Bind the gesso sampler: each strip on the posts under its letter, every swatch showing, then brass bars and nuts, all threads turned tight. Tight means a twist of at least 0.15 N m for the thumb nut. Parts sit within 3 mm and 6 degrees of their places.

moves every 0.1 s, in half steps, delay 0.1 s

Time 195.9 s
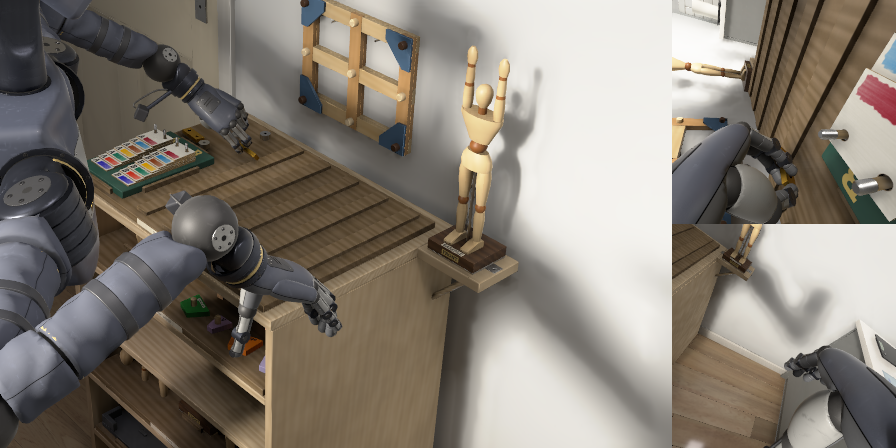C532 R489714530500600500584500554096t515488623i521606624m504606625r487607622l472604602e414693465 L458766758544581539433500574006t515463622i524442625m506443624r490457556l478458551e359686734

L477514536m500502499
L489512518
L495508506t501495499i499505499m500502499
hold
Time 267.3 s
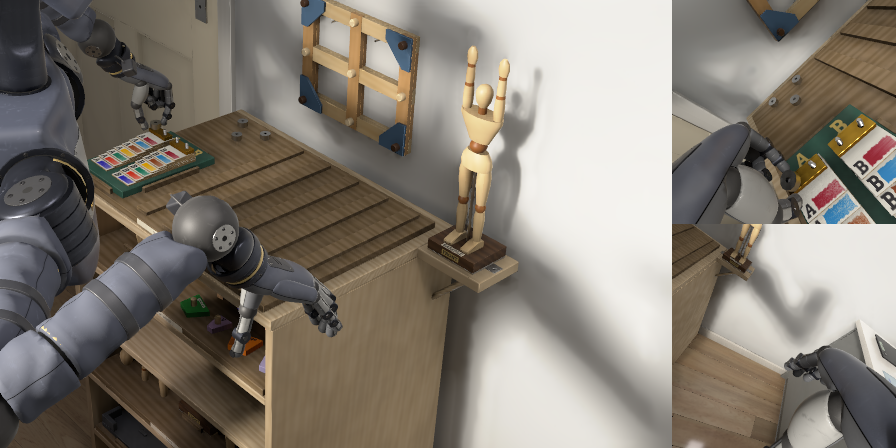C532 R488714530500600500584500554096t515488623i521606624m504606625r487607622l472604602e414693465 L417759762500600499421500438015t515474624i515432626m506456573r490460566l479461559e348655720

L502500499500466500500m500501501e455552490
L502500499501444502500
L502498501502426501500m500500501
L501498502502412499500e506548521
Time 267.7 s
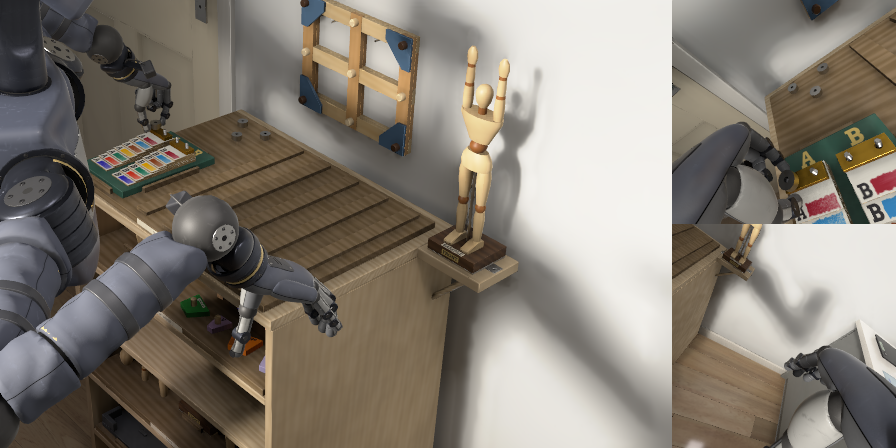C532 R489714529500600500584500554096t515488623i521606624m504606625r487607622l472604602e414693465 L418759761500600500449499414015t515474624i515433626m506457574r490460566l479461559e339669720

L499500502500398500500
L501500502501420502500
L502498499501464502500
hold
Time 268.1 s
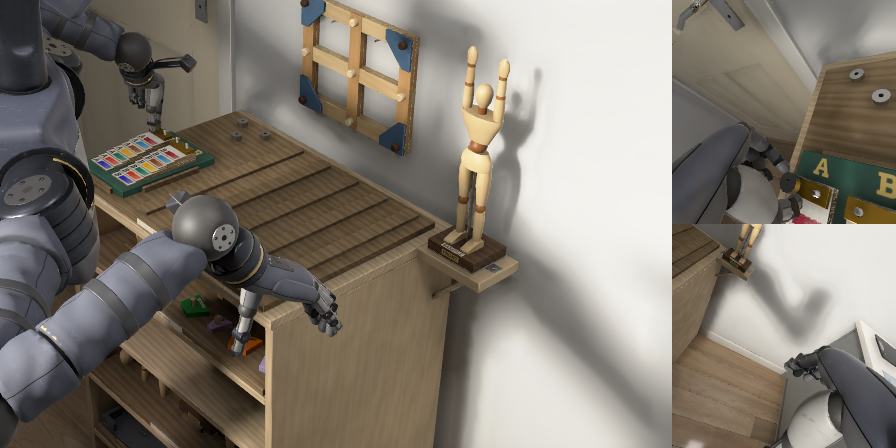C532 R489714530500600500584500554096t515488623i521606624m504606625r487607622l472604602e414693465 L418759762500600500500500400015t515474624i515433626m506456574r490460566l479461559e345675725

hold
L498500501500500500500i500501500
L500502500t500492501i500505500
Lt500490501
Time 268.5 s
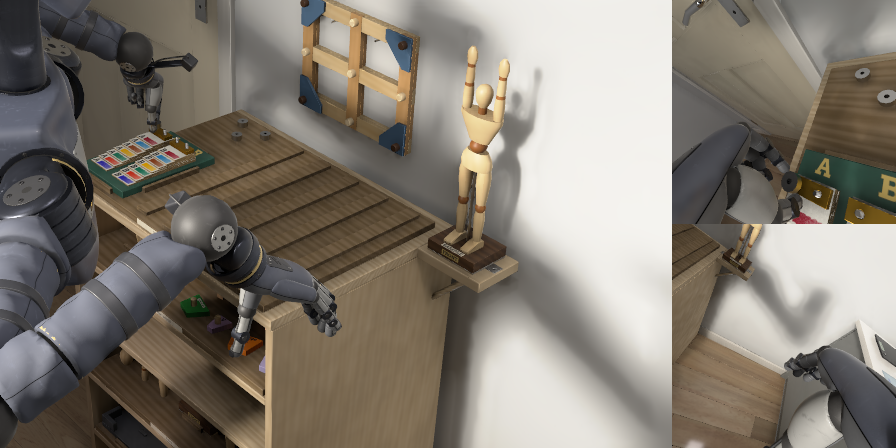C532 R489714530500600500584500554096t515488623i521606624m504606625r487607622l472604602e414693465 L418759762500600500500500400013t515473624i515434626m506456574r490460566l479461559e345674725

L500500500500502500500t500495500i500506500
L500500500t500496499i500505499
Lt501489496i501512496m500500498r500499498l500499499
L501502502500510500500t502481493i503518493m500500497r500500497l500500497
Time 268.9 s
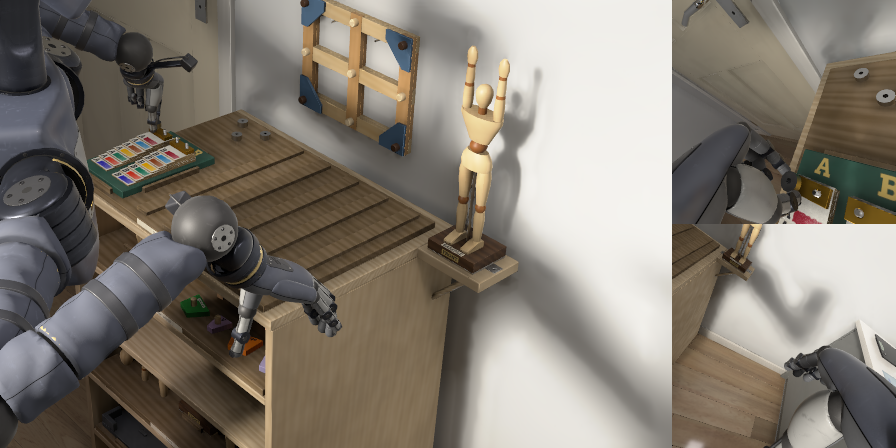C532 R489714530500600500584500554096t515488623i521606624m504606625r487607622l472604602e414693465 L418759762500600500499500400008t515470625i515437626m506456574r490460565l479461559e345674725

L502500501500548500500t503479492i504520492m500500497l501500497
L502500499500586500500t503481493i503516494m500500497r500500497l501500497
L502498499500592500500t503483495i502514496m500500497r500500497
L501500498500584500500t502486496i501513496m500500497r500500497l500500498
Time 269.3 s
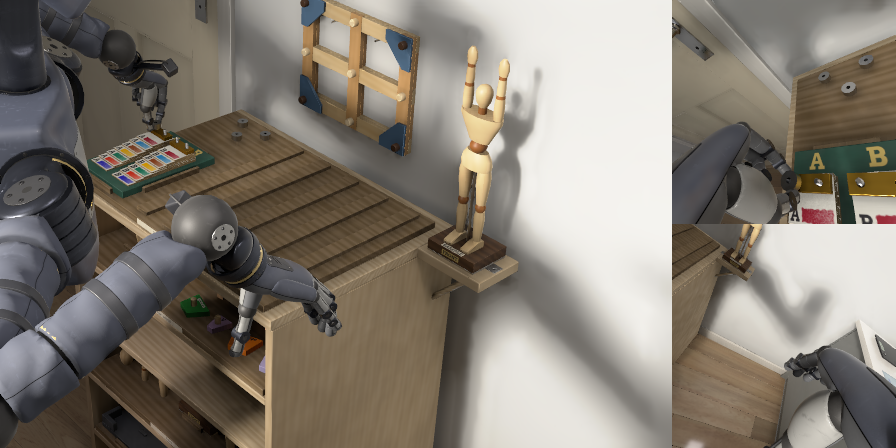C532 R488714530500600500584500554096t515488623i521606624m504606625r487607622l472604602e414693465 L417759762499600500451500413007t515468624i516437625m506456570r491460561l479461555e341667720

L503500497499574498500t501485496i502516495m500500497r500500497l500500498
L504498499499554498500t501492498i502511497m500500497l500500498e539444505
L502498499499534498500t502489497i502513496m500500497r499499498l500499498
L502498499499526498500t502487496i502514495m500500497r499499498
